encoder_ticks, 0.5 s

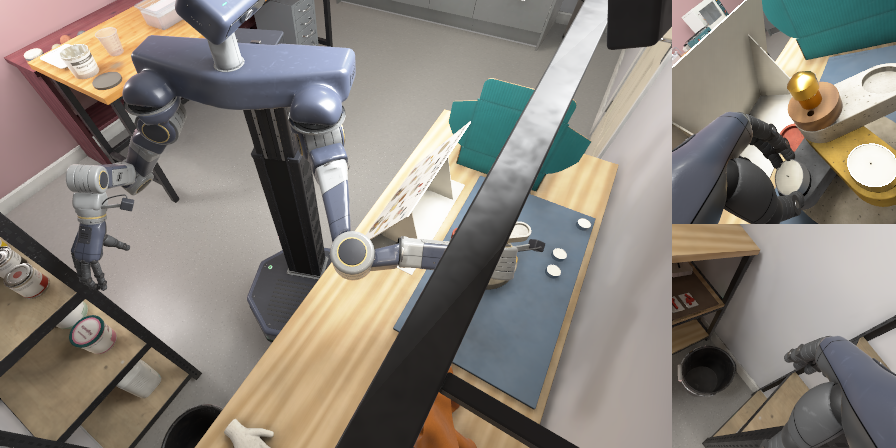R joints 78 43 -66 128 41 -97 19, 405 -281 201, 0 0 -100, 100 0 0, 96, tips 15 -12 123, 21 106 124, 4 106 125, -13 107 122, -28 104 102. L joints 31 73 84 65 -115 -94 108, 147 628 142, -16 10 -98, 92 38 -11, 32, tips 14 -22 124, 24 -69 125, 6 -69 125, -10 -43 56, -22 -42 51. Torso joints 656. Base. Camera 745 439 1021, -57 -18 -80, -22 97 -6
2938,2536,1292,3501,2516,942,2269,96,15,-12,123,21,106,124,4,106,125,-13,107,122,-28,104,102,2400,2873,3000,2792,738,984,3282,32,14,-22,124,24,-69,125,6,-69,125,-10,-43,56,-22,-42,51,656,0,0,2048

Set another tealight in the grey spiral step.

2938,2536,1292,3502,2516,942,2270,96,15,-12,123,21,106,124,4,106,125,-13,107,122,-28,104,102,2415,2884,3010,2788,751,979,3257,17,16,-31,123,23,-63,124,6,-65,124,-10,-43,56,-21,-42,51,656,0,0,2048
